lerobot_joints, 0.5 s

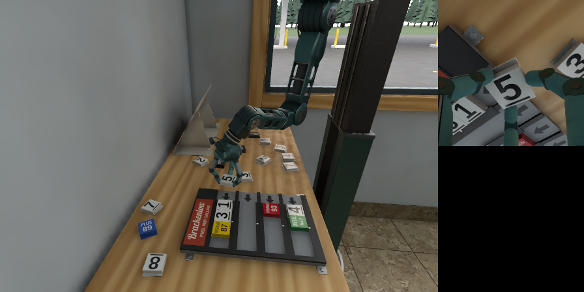R joints -48 5 102 -20 -73 -151, 367 262 64, 0 -1 -100, -95 -31 0, 50, tips 0 -34 152, 25 14 151, -32 19 152. Torso joints 812. Base. Camera 300 976 573, 12 -88 -47, -99 -13 -1
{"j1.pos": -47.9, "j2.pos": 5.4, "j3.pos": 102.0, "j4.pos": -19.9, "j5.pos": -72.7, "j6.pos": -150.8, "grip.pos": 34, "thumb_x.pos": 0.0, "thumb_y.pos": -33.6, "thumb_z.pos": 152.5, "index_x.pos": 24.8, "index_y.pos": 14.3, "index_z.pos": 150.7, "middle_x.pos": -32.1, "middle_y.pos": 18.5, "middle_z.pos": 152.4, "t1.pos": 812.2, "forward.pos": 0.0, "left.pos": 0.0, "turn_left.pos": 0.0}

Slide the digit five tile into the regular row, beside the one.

{"j1.pos": -48.6, "j2.pos": 8.4, "j3.pos": 94.0, "j4.pos": -12.7, "j5.pos": -64.1, "j6.pos": -160.8, "grip.pos": 24, "thumb_x.pos": 0.0, "thumb_y.pos": -20.6, "thumb_z.pos": 148.5, "index_x.pos": 16.8, "index_y.pos": 10.8, "index_z.pos": 148.1, "middle_x.pos": -15.1, "middle_y.pos": 7.5, "middle_z.pos": 146.4, "t1.pos": 812.2, "forward.pos": 0.0, "left.pos": 0.0, "turn_left.pos": 0.0}
